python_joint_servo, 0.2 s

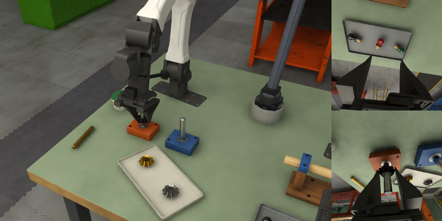R joints 7 -11 129 47 89 -3, 294 -271 56, 26 5 -97, -18 98 0, 41. L joints -1 24 78 78 87 4, 398 293 111, 1 -4 -100, -8 100 -4, 75. Camera 880 230 648, -65 -47 -60, -58 82 -1
right.servo_j([0.123, -0.191, 2.247, 0.821, 1.556, -0.051])
right.gripper.move(0.041)
left.servo_j([-0.009, 0.416, 1.360, 1.355, 1.527, 0.068])
left.gripper.move(0.075)

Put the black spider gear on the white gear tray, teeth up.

right.servo_j([0.123, -0.214, 2.159, 0.931, 1.555, -0.053])
right.gripper.move(0.036)
